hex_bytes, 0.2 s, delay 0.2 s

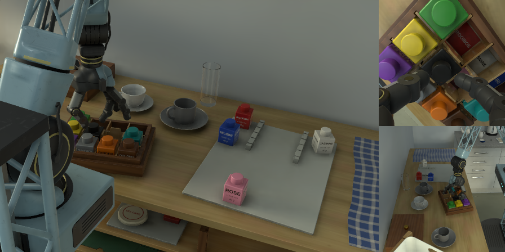R -230 739 1206, -1 100 0, 78 0 62, 35, tips 0 -30 175, 30 95 176, 0 28 178, -30 95 176. Base. Camera 849, 4 53 85, 100 -7 0

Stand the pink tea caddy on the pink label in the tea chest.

5B791179F80E7F886AB9680080080080084D7C78008008008008537BF800800800
